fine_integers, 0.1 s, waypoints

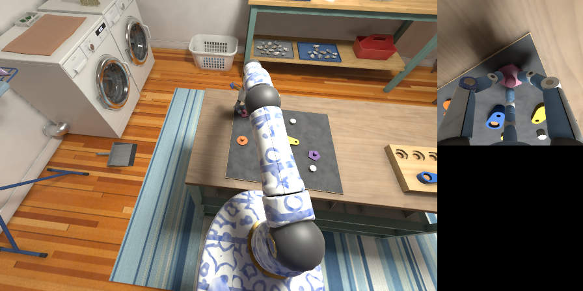R 681 105 40, 0 1 -100, 47 -88 -1, 30, tips 0 -23 147, 20 12 146, -20 11 147. Base. Camera 8 159 777, 52 6 -85, 12 -99 0
68117,10474,4016,-30389,-7653,-38,2990,0,-2265,14661,1988,1170,14620,-2013,1140,14652,0,0,0

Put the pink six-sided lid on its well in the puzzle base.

68109,10492,4049,-30388,-7652,-37,1621,0,-1419,14663,1406,859,14624,-1393,823,14659,0,-44,-1
